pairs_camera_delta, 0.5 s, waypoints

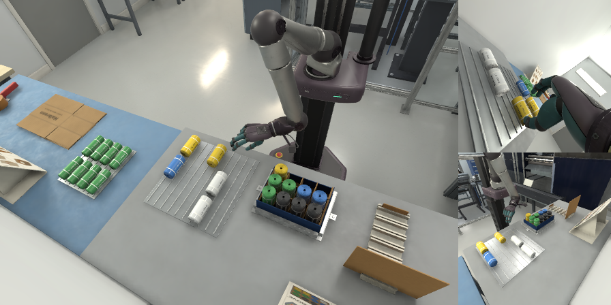R 48 -20 1095, -54 45 71, -82 -8 -57, 54, tips 15 12 124, 24 81 125, 6 81 125, -10 40 66, -21 39 60. Base. Camera 955, -11 -62 -78

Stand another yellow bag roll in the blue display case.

position x=-80 y=-26 z=+59 rotation rx=-21.4 ry=+37.2 rz=+11.3 grip=-1 thumb thumb_x=+0 thumb_y=+0 thumb_z=+0 index index_x=+0 index_y=+0 index_z=+0 middle middle_x=+0 middle_y=+0 middle_z=+0 ring ring_x=+0 ring_y=+0 ring_z=+0 little little_x=+0 little_y=+0 little_z=+0 | base forward=+0 left=+0 turn_left=+0.0
